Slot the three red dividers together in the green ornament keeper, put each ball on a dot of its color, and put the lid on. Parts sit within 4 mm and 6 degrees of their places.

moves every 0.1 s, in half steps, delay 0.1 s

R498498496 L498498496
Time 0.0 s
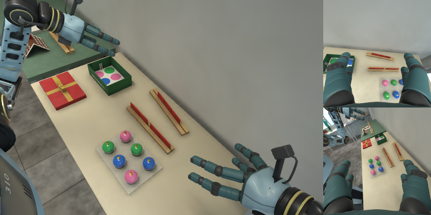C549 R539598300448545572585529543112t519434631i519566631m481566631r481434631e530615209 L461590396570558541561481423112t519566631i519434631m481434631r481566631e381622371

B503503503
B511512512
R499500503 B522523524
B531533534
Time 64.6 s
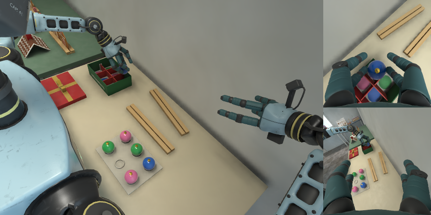C549 R562598342454545577589530535112t519434631i519566631m481566631r481434631e545614250 L468653448556583494489500401042t519529631i519471631m481470631r481529631e373592413

L482516513
hold
L497502499
Lm500508499
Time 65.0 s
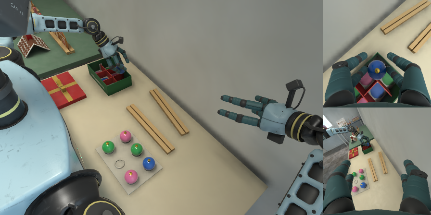C549 R562598342454545577589530535112t519434631i519566631m481566631r481434631e545614250 L465656451556583495490500400042t519529631i519471631m481470631r481529631e372592413

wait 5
L501496497r500493499
Lm500508498
L500498496
hold
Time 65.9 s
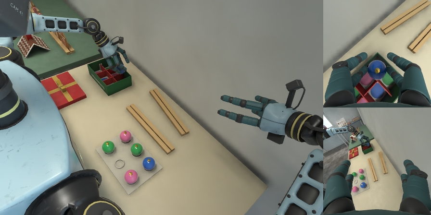C549 R562598342454545577589530535112t519434631i519566631m481566631r481434631e545614250 L465656451555583495490500400042t519529631i519471631m481471631r481529631e372592413

Lr500492499
L499498498
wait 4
Lr500491499
Lr500491498
Lm500508499
Lr500491498
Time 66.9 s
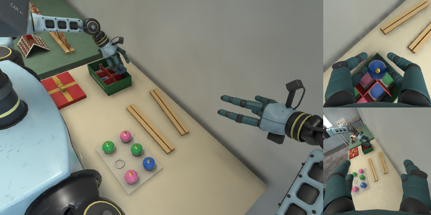C549 R562598342454545577589530535112t519434631i519566631m481566631r481434631e545614250 L465656451556583495490500400042t519529631i519471631m481471631r481529631e372592413

Lr500491498
L499502498
L499516498501500497500
L501534497500500496500
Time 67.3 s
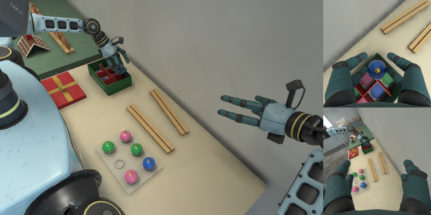C549 R562598342454545577589530535112t519434631i519566631m481566631r481434631e545614250 L465656451556583495490500400042t519529631i519471631m481470631r481529631e372592413

L501550497500500496500
L499558498500498496500m500509498
L496554497
L498542496
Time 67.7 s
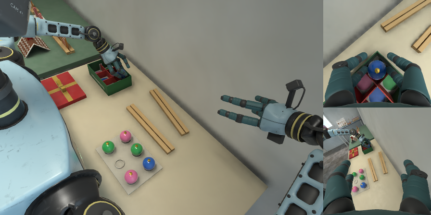C549 R562598342454546577589530535112t519434631i519566631m481566631r481434631e545614250 L466665451558581495490500400042t519529631i519471631m481471631r481529631e373594413

L498524496
Lm500509498
L499502498500500500500m500510498
L499498498
